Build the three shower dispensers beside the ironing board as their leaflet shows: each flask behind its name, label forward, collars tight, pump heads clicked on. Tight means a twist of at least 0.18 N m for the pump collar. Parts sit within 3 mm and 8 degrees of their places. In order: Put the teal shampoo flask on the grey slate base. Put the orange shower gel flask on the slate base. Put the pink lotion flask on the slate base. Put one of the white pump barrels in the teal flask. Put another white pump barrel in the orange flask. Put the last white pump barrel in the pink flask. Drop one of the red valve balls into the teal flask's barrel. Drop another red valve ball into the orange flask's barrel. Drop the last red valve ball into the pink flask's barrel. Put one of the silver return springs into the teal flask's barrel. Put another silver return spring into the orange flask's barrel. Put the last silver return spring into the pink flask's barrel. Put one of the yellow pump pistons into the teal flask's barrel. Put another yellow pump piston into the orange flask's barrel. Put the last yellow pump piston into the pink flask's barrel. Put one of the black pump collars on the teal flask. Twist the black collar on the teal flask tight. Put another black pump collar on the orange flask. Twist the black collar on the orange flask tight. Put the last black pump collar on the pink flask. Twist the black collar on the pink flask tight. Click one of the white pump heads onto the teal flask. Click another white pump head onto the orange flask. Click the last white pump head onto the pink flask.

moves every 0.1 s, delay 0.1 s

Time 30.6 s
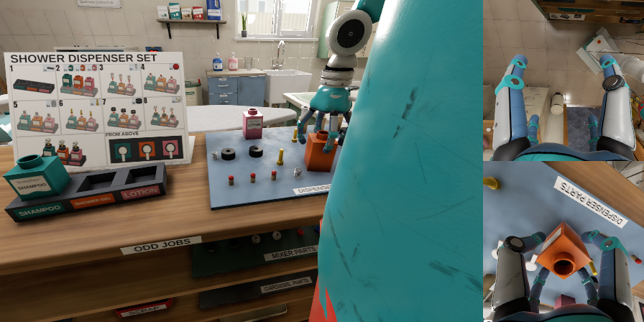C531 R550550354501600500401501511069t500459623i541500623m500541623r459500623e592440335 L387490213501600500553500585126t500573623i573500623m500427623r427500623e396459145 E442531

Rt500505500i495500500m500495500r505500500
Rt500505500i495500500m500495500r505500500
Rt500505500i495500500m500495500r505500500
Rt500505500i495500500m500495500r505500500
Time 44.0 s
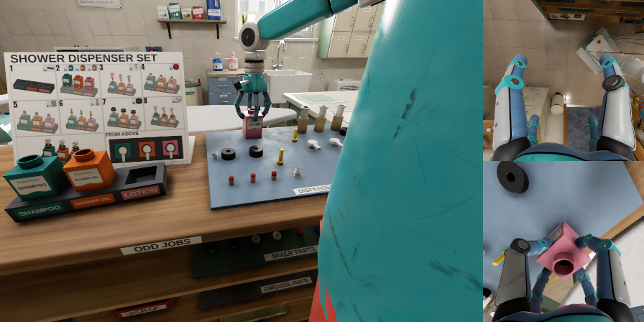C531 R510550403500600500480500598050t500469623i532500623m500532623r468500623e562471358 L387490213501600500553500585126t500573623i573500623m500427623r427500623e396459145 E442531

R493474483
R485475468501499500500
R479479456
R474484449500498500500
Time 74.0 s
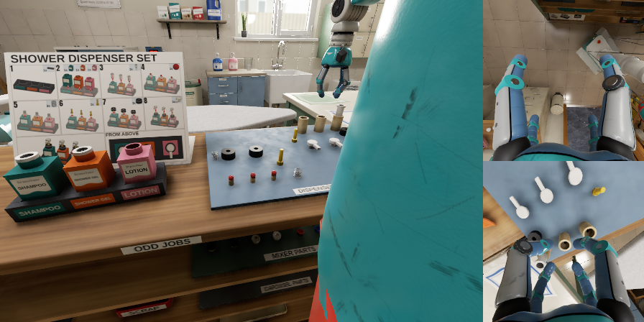C531 R577533411500600500455500589044t500471623i528500623m500528623r472500623e585451345 L387490213501600500553500585126t500573623i573500623m500427623r427500623e396459145 E442531

R539506521
R527511514
R514508507
R505502502
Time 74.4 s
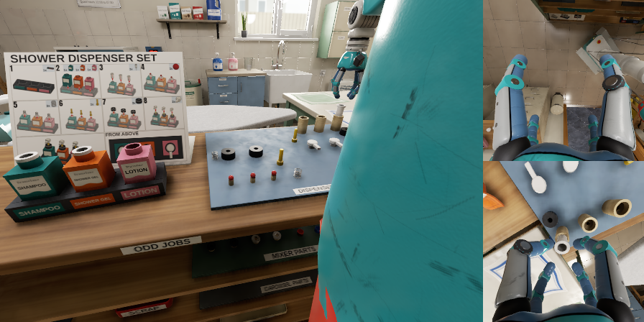C531 R589537418500600500454500589044t500471623i528500623m500528623r472500623e583461349 L387490213501600500553500585126t500573623i573500623m500427623r427500623e396459145 E442531

R501499500
hold
hold
hold
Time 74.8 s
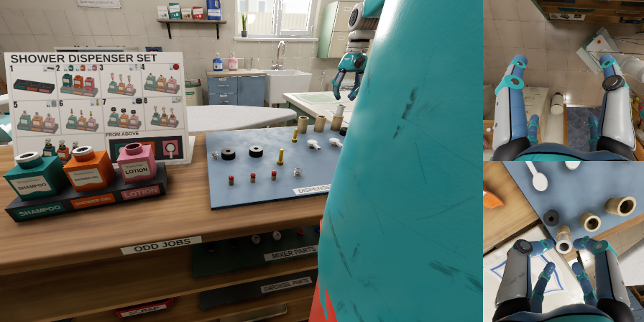C531 R589537418500600500454500589044t500471623i528500623m500528623r472500623e583461349 L387490213501600500553500585126t500573623i573500623m500427623r427500623e396459145 E442531

R500507501
R500515501
R500518500
R501515500
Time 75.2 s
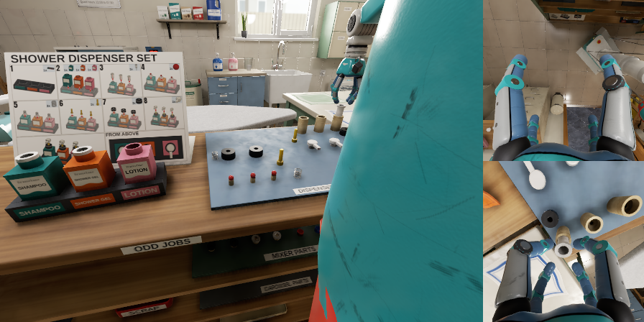C531 R589542418500600500454500589044t500471623i528500623m500528623r472500623e582465350 L387490213501600500553500585126t500573623i573500623m500427623r427500623e396459145 E442531

R501508500
hold
hold
Rt500503500i496500500m500496500r505500500
R500498499t500504500i495500500m500495500
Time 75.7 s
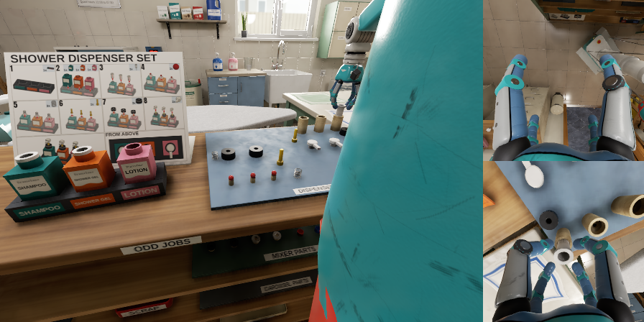C531 R589545418500600500454500589042t500472623i528500623m500528623r472500623e582466350 L387490213501600500553500585126t500573623i573500623m500427623r427500623e396459145 E442531

Rt500504500r505500500
Rt500504500i495500500m500495500r506500500
Rt500504500i495500500m500495500r506500500
Rt500504500i495500500m500495500r506500500
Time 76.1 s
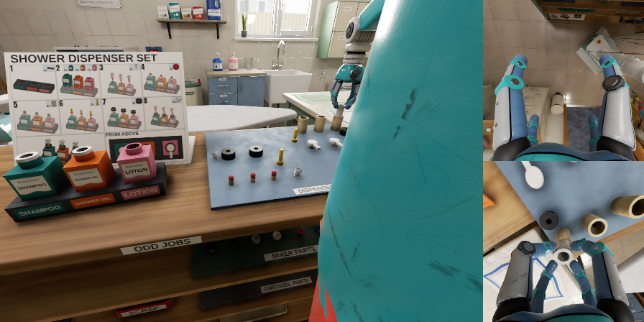C531 R589545418500600500454500589031t500477623i522500623m500522623r479500624e582466350 L387490213501600500553500585126t500573623i573500623m500427623r427500623e396459145 E442531

Rt500504500i495500500m500495500r506500499
Rt500504500i500500499m500497500r501500499
Rt500502499i495500498m500496498r506500498
Rt500505497i489500495m500491495r511500495
Rt500508496i484500493m500486493r516500493
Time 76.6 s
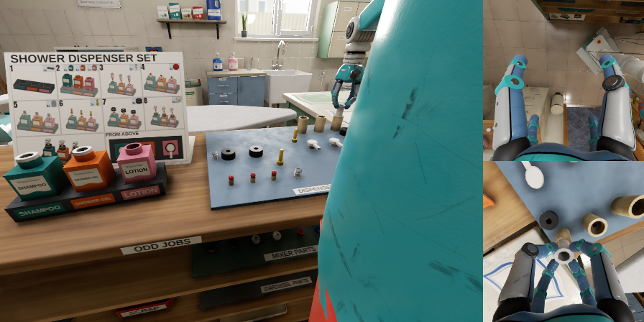C531 R589545418500600500454500589027t500480623i521500623m500520623r481500624e582466350 L387490213501600500553500585126t500573623i573500623m500427623r427500623e396459145 E442531

Ri485500494r515500493
R500496499i486500494m500488495
R501484499
R500469500
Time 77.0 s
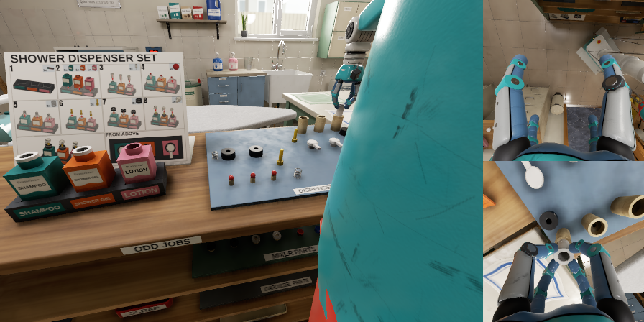C531 R589544418500600500454500589025t500480622i520500623m500519622r482500623e582464350 L387490213501600500553500585126t500573623i573500623m500427623r427500623e396459145 E442531

R498453498
R492445494
R477455485
R459471476
